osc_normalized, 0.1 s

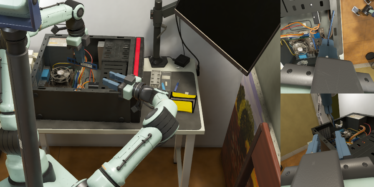R 416 215 282, -25 97 0, 97 25 0, 37. L 390 355 317, 1 -5 -100, -91 -41 1, 2. Camera -447 -811 1411, 53 52 -67, 71 -71 1

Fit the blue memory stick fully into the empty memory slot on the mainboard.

[0.014, -0.051, -0.002, -0.001, -0.002, 0.010, -0.28, 0.034, 0.081, -0.031, 0.007, -0.008, 0.229, 1.00]
